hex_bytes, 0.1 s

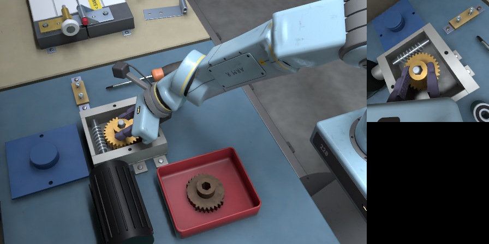R -119 651 520, -75 66 3, 5 0 100, 34. Camera 698, 0 78 62, 100 0 0

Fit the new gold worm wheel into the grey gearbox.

83B8017C781482A816B57
